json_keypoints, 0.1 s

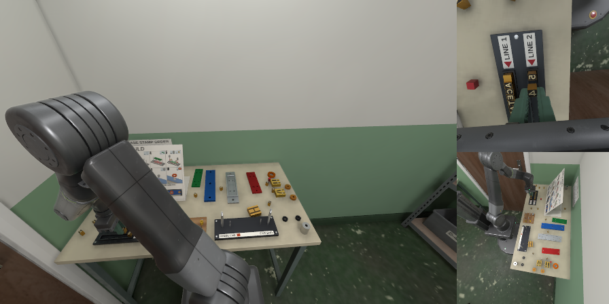R 309 393 65, 0 1 -100, -100 0 0, 12. Base. Camera -81 -4 678, 83 -6 -56, -7 -100 0
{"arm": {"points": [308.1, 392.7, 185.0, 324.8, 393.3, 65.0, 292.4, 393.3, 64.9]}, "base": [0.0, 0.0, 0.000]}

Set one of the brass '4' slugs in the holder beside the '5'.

{"arm": {"points": [307.8, 394.2, 176.5, 318.4, 393.7, 56.5, 298.0, 393.7, 56.4]}, "base": [0.0, 0.1, 0.000]}
